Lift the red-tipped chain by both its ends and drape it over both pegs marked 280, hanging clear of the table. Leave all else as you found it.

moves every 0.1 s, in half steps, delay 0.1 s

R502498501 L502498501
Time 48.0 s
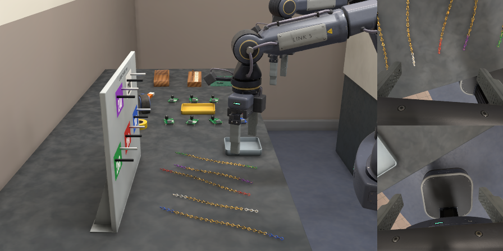C521 R571593595500600500545500589110e646530621 L531604493500600500545500589110e608529491

B502502505
B506509517
B512518533
B518526547
R500500496 B522532559
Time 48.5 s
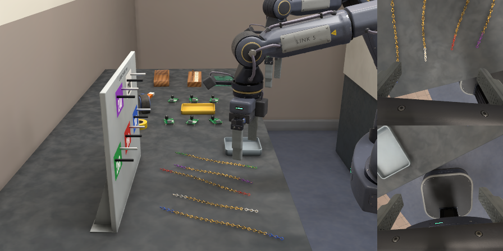C521 R563593585500600500539500592110e638530617 L530604480500600500539500592110e607529485

B524536565
B525538569
B524537568
B522534562
B518528551
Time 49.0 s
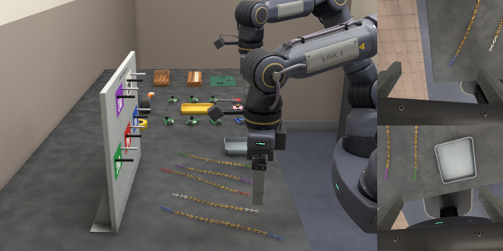C521 R539594544500600500515500599110e605530594 L532605434500600500515500599110e606529459

L504496505 B513520537
B508511521
hold
hold
hold
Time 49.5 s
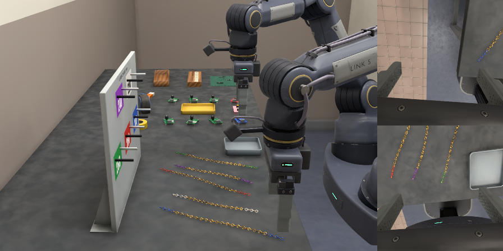C521 R533593528500600500506500600110e592530580 L537604418500600500506500600110e608529446

hold
hold
hold
hold
R495504502501502503460 L502500513499502502460
R484510500502504505460 L502504529501504503460
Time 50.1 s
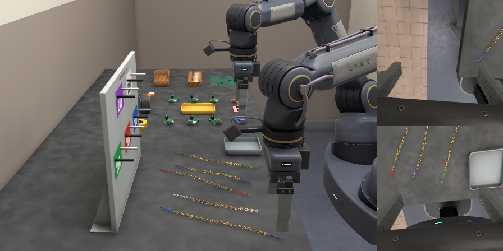C521 R533593528500600500506500600110e591530580 L537604418500600500506500600110e608529446

R470518499502508508460 L501510551502508505460
R457524499502512513460 L500514569502512508500
R445532496505514516460 L501516588503516511500
R438536495505516519460 L501518599505518512460
R437538494505516519466 L502520602505518512460
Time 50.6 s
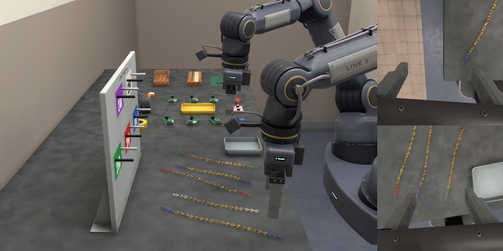C521 R524599527492600503514498599069e588532576 L536608432495600502515499599085e613527448

R436538496505516519500 L502520602505518512465
R438536495505516519500 L501520599503518511500
R438536495504518521500 L501520599503518511500
R437536494504518521500 L502520602505518512500
R438536495505516519500 L501518599505518512500
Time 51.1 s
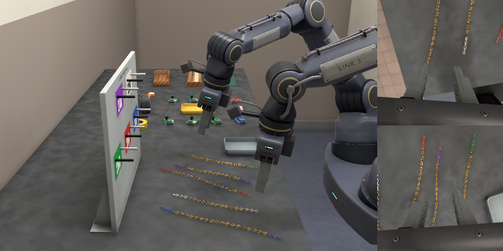C521 R504611525474596512532497595035e580540565 L536614462484598507533499594035e617525450

R436538496505516519500 L501520599505518512500
R437538497504516518500 L500524597503516511500
R444542501503512515500 L498530584504514509500
R450548504504510514500 L496538571502512508500
R459550507501506510500 L493544549502508505500
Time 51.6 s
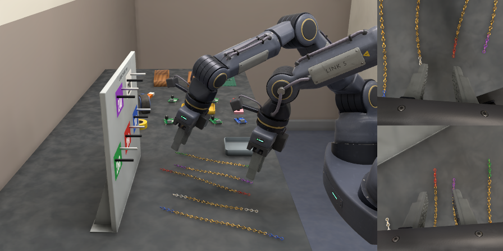C521 R489620524463591519544499590035e574549556 L535621484477596513546500589035e613526451

R472544509500502504500 L491544527
R482532511501502503500 L494536515502502501500
R492522507 L496522507
R498510503 L499510502
hold
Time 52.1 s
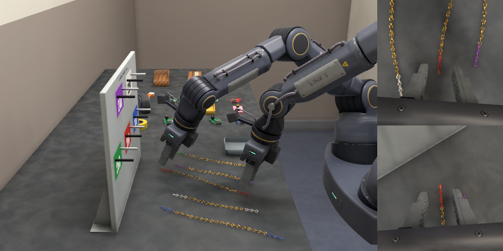C521 R482631525460589522547500588035e568556553 L533631491475596515549500587035e603527453

hold
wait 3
R503496502 L502496504
hold
R503496502
L502498501
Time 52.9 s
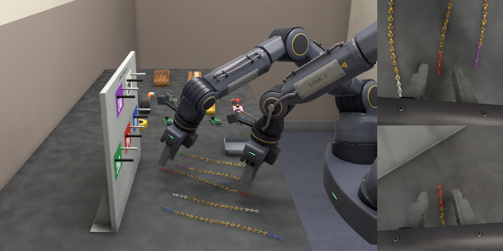C521 R482631525460589522547500588035e569556553 L533631492475596515549500587035e603527453

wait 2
R501504503 L501504503
R497512505 L498512503
R493522508 L497524505
R491526508 L494528506
R493522508 L497524505
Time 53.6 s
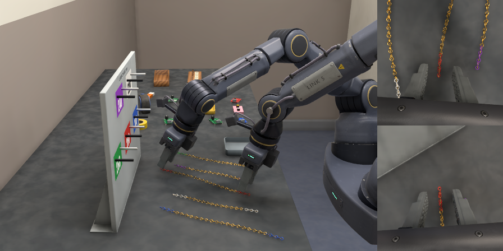C521 R481634526460589522547500588035e568557553 L532634492475596515550500587035e600528454

R496516507 L498516503
L501508503
hold
hold
hold
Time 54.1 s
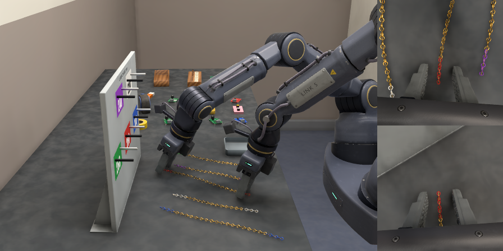C521 R479638527460589522547500588035e566559553 L532638493475596515549500587035e596529454

R502498501500500500465 L502498501500500500465
hold
hold
hold
hold
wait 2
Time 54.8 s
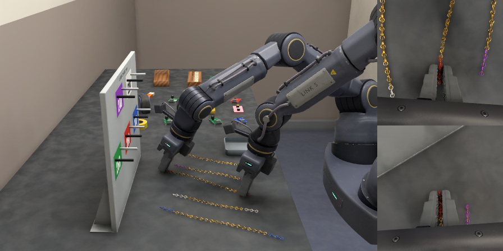C521 R479638527460589522547500588005e566560553 L532638492475596515549500587006e596529454

hold
R503492502499498502500 L501490503499500502500
R505478503499496502500 L497478501500498504500
R510454506502492505500 L492456498502496508500
R518430508501486510500 L485430494505494512500
R524410511502480513500 L480410491507494516500
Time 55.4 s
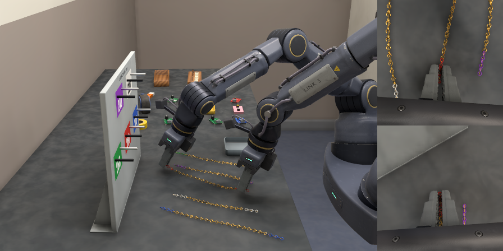C521 R480633527458588521544500590005e568556554 L530634492472595515548501588006e600528454

R529398514503476515500e551428547 L476398486510492519500
R531396518502474517500 L470396483509490521500
R534396517502474517500 L466396483510490524500
R539400517504472518500 L463400484509490526500
R541404516504470518500 L459404484510488527500
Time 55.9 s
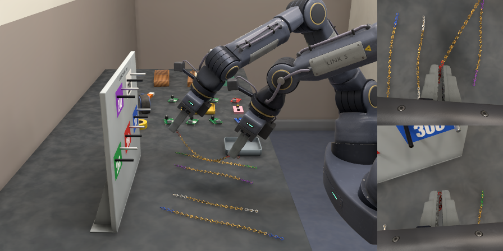C521 R487607531441580511523504597005e584536567 L523607488454587519541502591006e617525451

R546406517503468520500 L453404485512488527500
R549414514503470520500 L452412487510488527500
R551422511503470520500 L451420489510488527500
R549434507504472518500 L454432492509490526500
R539450504503478515500 L462448494509492521500
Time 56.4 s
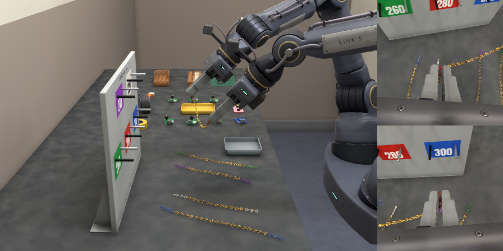C521 R500583535427568494494503600005e603525584 L510583484433571521530501595006e624525451

R529466502501484510500 L474466497506494515500
R518480501502490505500 L485480498504496509500
R508492502501496503500
hold
R502498501
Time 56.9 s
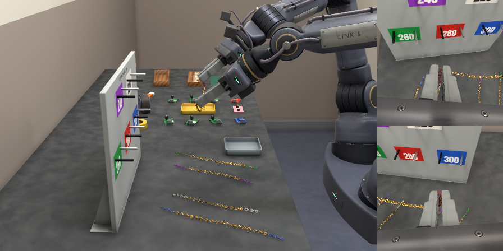C521 R506576535423562485481500598005e612523591 L504575483424561521526500597006e623525451

hold
R502498501
hold
hold
hold
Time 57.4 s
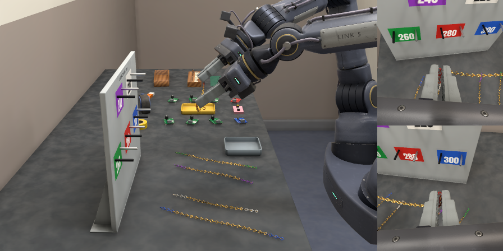C521 R506575535423562485481500598005e612523591 L504575483424561521526500597006e623525451

hold
R500498500 L500498500
R486500497499500502500 L486500497499500502500
R468504491498500503500 L468504491501500503500
R443510484499498506500 L443508484502502505500
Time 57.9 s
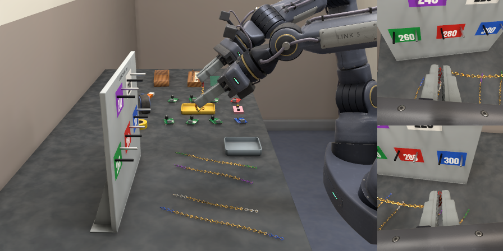C521 R504575535422561485481500598005e611523591 L502575483424561520526500597006e622525451

R421510478500498509500 L421512478502502508500
R406512475499498511500 L407514473503502511500
R405512476497498510500 L406512475503502511500
R411512482497500510500 L411510479501500510500
R421510490498500508500 L419510489501500507500
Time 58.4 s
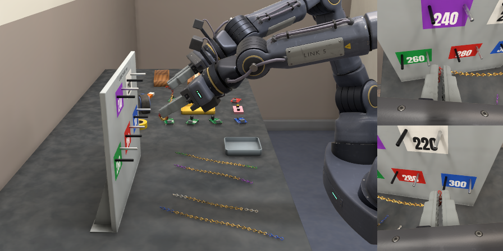C521 R483579529419556483479500598005e595528581 L481579477420556523528500596006e603528450

R433512492 L433512501
R448518494499498502500 L450516511
R469528489 L470526520500502500500
R486536480500496500500 L489536528
R496536470 L500538537501504503500
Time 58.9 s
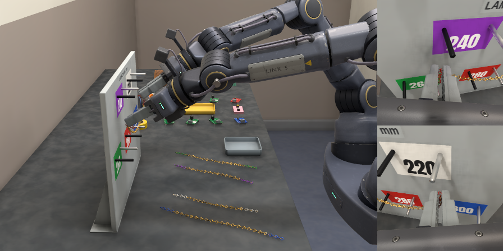C521 R466584526417553482479500598005e582537575 L464584477419553524529500596006e588535450

R501536470500496500500 L504536541
R503540474 L504540537500504500500
R503548483500498500500 L502546529
R501552489499498502500 L502552517500502500500
R503556495499496502500 L503558511500504500500
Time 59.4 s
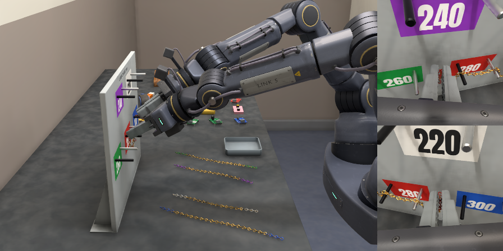C521 R465596519418553479476500597005e578540568 L464596486419553527531500595006e583537452

R502550497500496500500 L504556509
R503542495500496500500 L504554514500504500500
R503532495500496500500 L504550521500504500500
R504524493500496500500 L504544521500504500500
R503516495 L504532518
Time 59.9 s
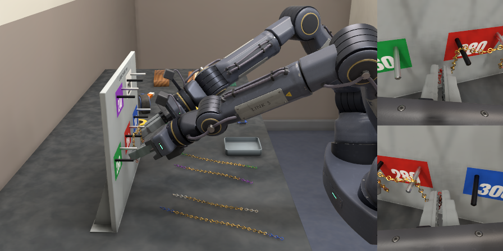C521 R465608517418553476472500596005e577543562 L464611489420553529534500594006e577543450

R502510497500498500500 L503520511500502500500
R503504499
R502500501
L502498501
L502498501
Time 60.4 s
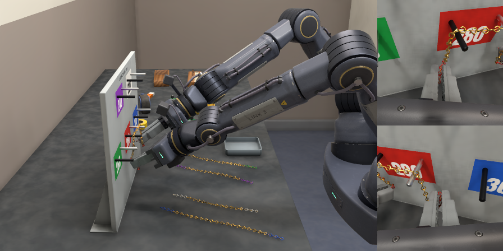C521 R465611515419553475471500596005e576544560 L464616492421553531536500593006e574545450

hold
hold
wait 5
R503498502500500500521 L502498501500500500521
hold
hold
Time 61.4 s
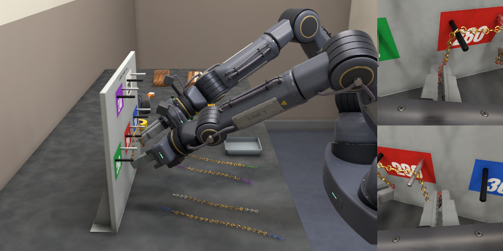C521 R465611515419553475471500596005e576544560 L464616491421553531536500593012e574545450

hold
hold
hold
R503498502 L503498502
R510498506 L510498499
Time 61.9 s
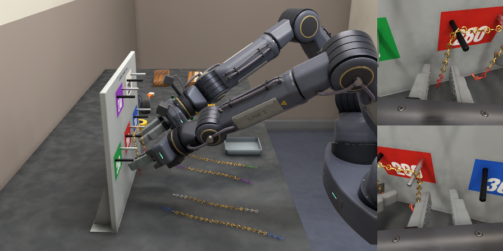C521 R465611515419553475471500596026e576544560 L464616491421553531536500593027e574545450

R521496512 L520496493
R537492521501500498500 L535488487498500499500
R551484524502502497500e533468519 L548478481498498496500
R563470527502504492500e537460544 L560462474496496491500
R571458522502504488500 L568448469495496488500
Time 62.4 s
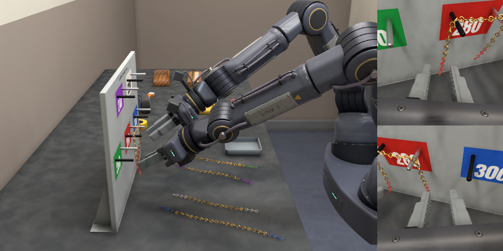C521 R474609520420555477472500596026e582539561 L472613488422555529535500594027e580541448

R572452520503506486500 L570438470496496486500
R573450518503506486500 L569436468494494485500
R571452517504504484500 L567436467494494485500
R562458517503504486500 L560442472496496486500
R544470511503504490500 L543460481497498489500
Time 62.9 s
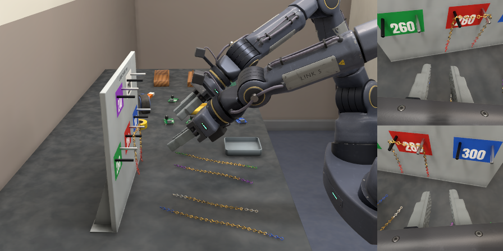C521 R493595525427566482477500597026e596528578 L492596478428566523530500595027e605528450

R528480507501502494500 L527476488497498494500
R514490503 L512488495
L504494500
hold
hold
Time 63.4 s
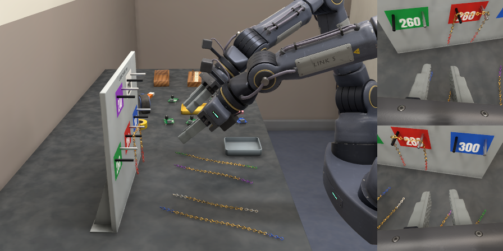C521 R497593526429568483477500597026e598527580 L495593477430568521529500596027e609527451

hold
R502498501
hold
hold
hold
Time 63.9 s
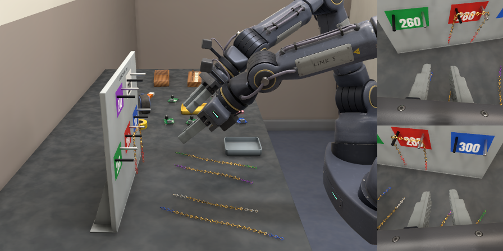C521 R497593526429568483477500597026e598527580 L495593477430568521529500596027e609527451

hold
hold
hold
hold
hold
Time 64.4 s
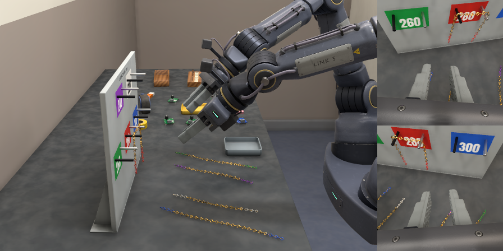C521 R497593526429568483477500597026e598527580 L495593477430568521529500596027e609527451

hold
hold
hold
hold
hold
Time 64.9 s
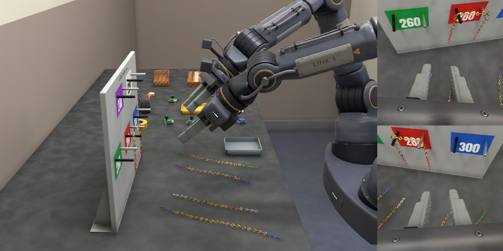C521 R497593526429568483477500597026e598527580 L495593477430568521529500596027e609527451

hold
hold
hold
hold
hold
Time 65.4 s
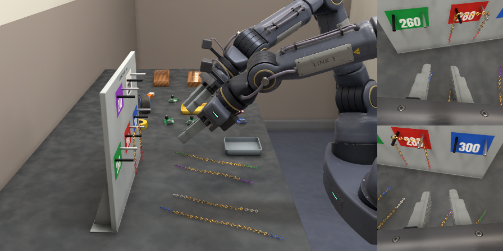C521 R497593526429568483477500597026e598527580 L495593477430568521529500596027e609527451

hold
hold
hold
hold
hold
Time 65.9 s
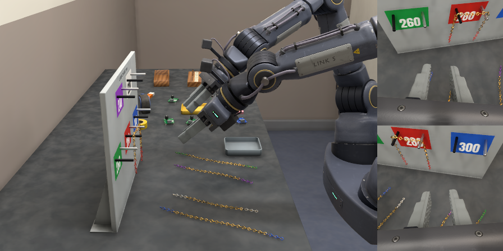C521 R497593526429568483477500597026e598527580 L495593477430568521529500596027e609527451

done
